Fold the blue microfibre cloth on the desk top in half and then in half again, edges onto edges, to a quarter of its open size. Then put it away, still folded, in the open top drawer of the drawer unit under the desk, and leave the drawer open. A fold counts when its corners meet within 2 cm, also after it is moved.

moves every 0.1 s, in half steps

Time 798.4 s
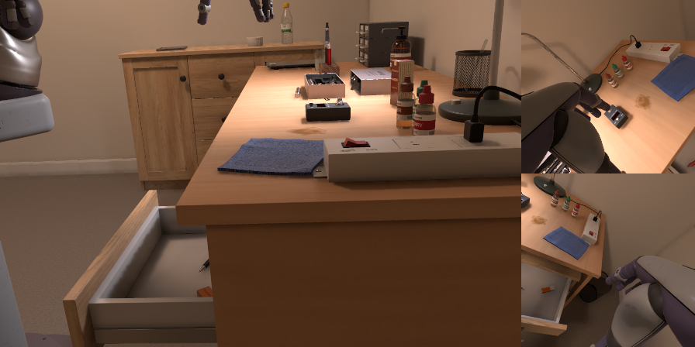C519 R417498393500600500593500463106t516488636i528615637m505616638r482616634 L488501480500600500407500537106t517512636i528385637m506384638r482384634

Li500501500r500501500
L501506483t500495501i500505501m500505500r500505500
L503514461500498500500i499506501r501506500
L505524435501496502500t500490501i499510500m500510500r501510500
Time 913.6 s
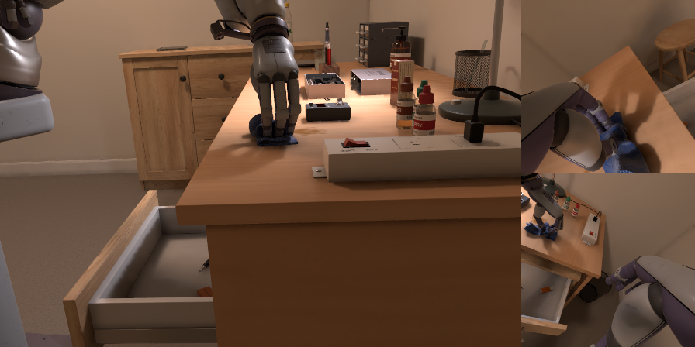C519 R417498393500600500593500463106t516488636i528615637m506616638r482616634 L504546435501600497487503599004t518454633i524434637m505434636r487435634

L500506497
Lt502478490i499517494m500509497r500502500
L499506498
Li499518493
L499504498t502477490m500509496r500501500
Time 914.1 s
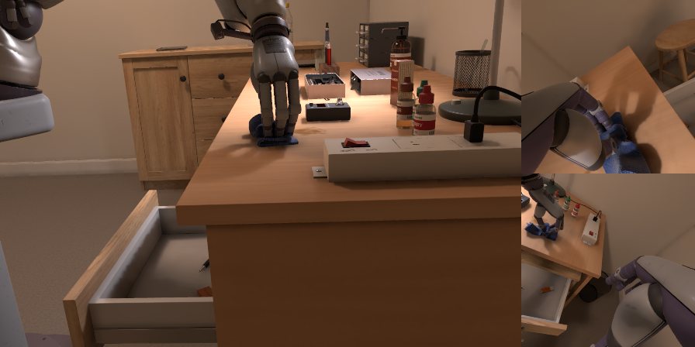C519 R417498393500600500593500463106t516488636i528615637m505616638r482616634 L504546435501600497487503599004t518454633i524434637m505434637r487437634

L499498498r500501500
L500492500
L500480500494500500500t502477489i498519493m500510496r500501500
L498462501486500499500r500501500
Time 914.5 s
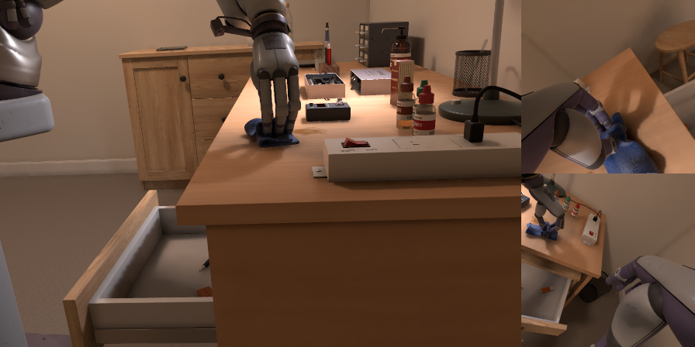C519 R417498393500600500593500463106t516488636i528615637m505616638r482616634 L504544434501600495487505599003t518454634i524434638m506434637r487438634

L498454501479500497500t502477489
L500456500472500498500t502476489i498520492m500511496r500501500
L500462500468500496500r500501500
L502468499468500496500
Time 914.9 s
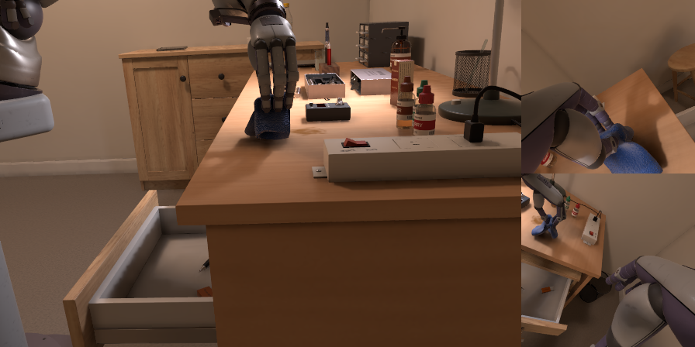C519 R417498393500600500593500463106t516488636i528615637m505616638r482616634 L504534434503597475487525596003t518453634i524434638m506434638r487439634

L502474496471500496500t502476489i498521492m500512495r500502500
L500482494473500496500
L500490497480500498500
L502496499i498522491m500513494
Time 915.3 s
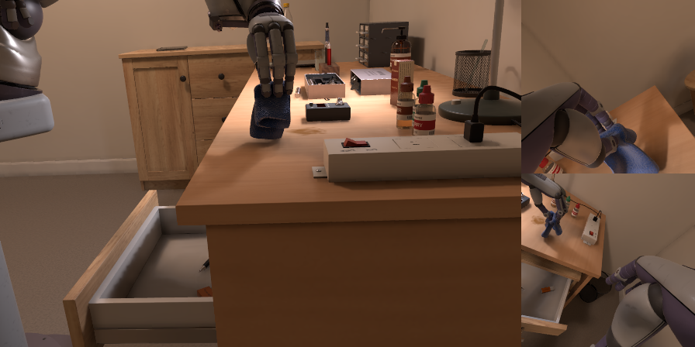C519 R417498393500600500593500463106t516488636i528615637m506616638r482616634 L504529432506590457488543589003t518453634i524433639m506434639r488441634

hold
hold
hold
L499500498499500498500
L499502490490500498500
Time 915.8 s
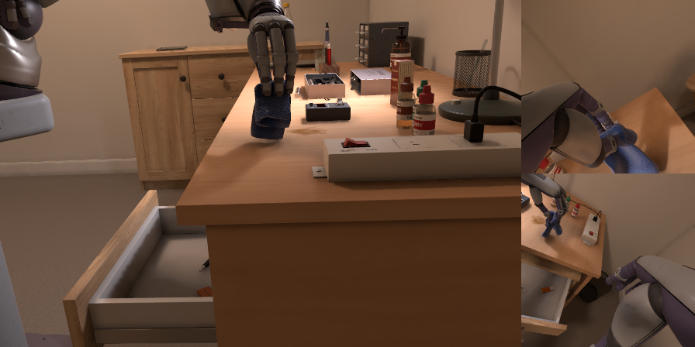C519 R417498393500600500593500463106t516488636i528615637m506616638r482616634 L504529432506590456488544589003t518453634i524433639m506434639r488441634

L502504480479500497500
L502506477471500496500
L503508482468500496500t502476489i498523491
L502510487468500496500
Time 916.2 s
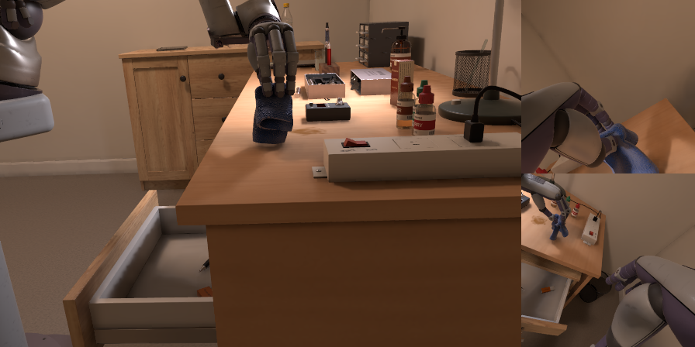C519 R417498393500600500593500463106t516488636i528615637m505616638r482616634 L505530427508579440489561579002t518452634i524433639m506434639r488441634

L500512497473500496500
L497516518483500499500r500501500
L494520542494500500500i498524490
L492520559503500500500m500514493
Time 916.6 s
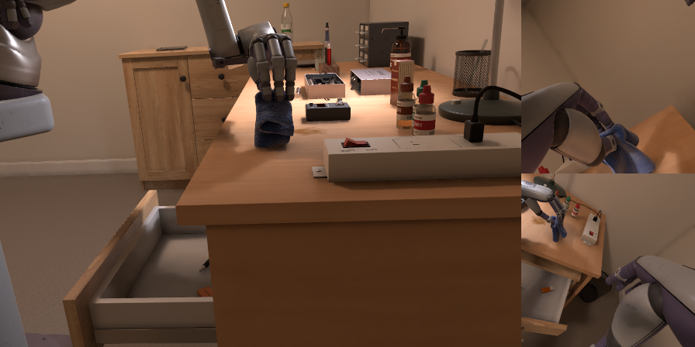C519 R417498393500600500593500463106t516488636i528615637m506616638r482616634 L504533430510571430491571570002t518451634i524432639m506433639r488441634

L493518566507500502500
L493518566513500502500
L490518563518500503500
L491518557520500502500
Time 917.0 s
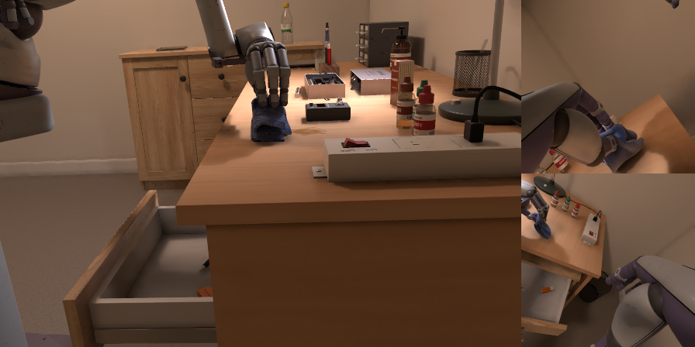C519 R417498393500600500593500463106t516488636i528615637m506616638r482616634 L502537445509577437489564576002t518451634i524432639m505434639r488442634

L493520553520502502500
L495524544518502503500t502476488
L498526538517500504500
L498522525513500502500
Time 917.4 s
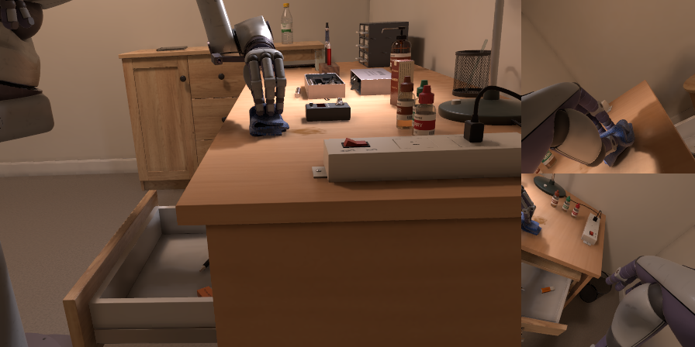C519 R417498393500600500593500463106t516488636i528615637m505616638r482616634 L501543455507585448489552584002t518452634i524433639m506434639r488442634

L497518515511500501500t502476488m500514494
L498508507520500502500t501484493i499518493m500510495r500498500
L498500504527500504500t500499499i499509497m500505497r500495500
L500500503525500505500t499514502i500498499m500496499r499493499
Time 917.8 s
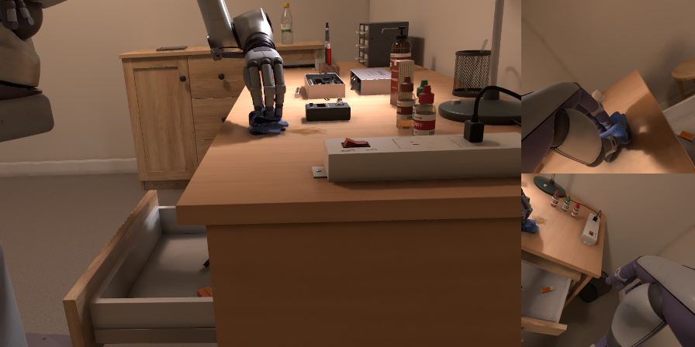C519 R417498393500600500593500463106t516488636i528615637m505616638r482616634 L501545458505592460488540591004t518453635i524433639m506434639r487439634

L501502504519500504500t498510502i500501499m500500499r499494499
L501500504516500500500t498515502i500495499m500495499r499489499
L500500506513500500500t499507501i500497500m500497500r499492500
L500500506511500501500t500508501i501491500m500491500r499491500
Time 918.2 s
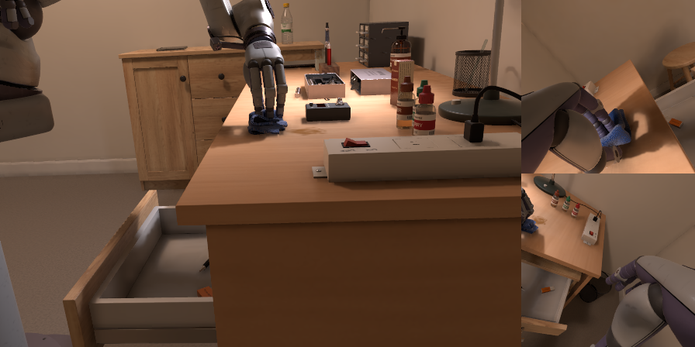C519 R417498393500600500593500463106t516488636i528615637m506616638r482616634 L500545460504596472487528595023t516468637i524430638m505429638r486428633

L500500506510500502500t500501500i500495500m500496500r500498501
L500500506510500502500t500506500i501491500m500491500r500495500
L500500506508500501500t500507499i501490499m500490499r499494500
L500494503508500501500t500507500i501491499m500490499
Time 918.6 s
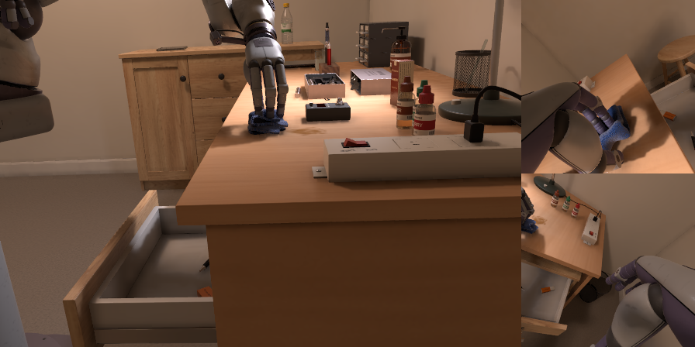C519 R417498393500600500593500463106t516488636i528615637m505616638r482616634 L500545462503598479487521597038t516474637i525420638m505420637r486422634

L499486498510500502500i501494500
L500476497513500502500
L502472496515498503500t500503500i500500501m500500501r500497500
L506472492517486504500i500502501m500502501r500497500
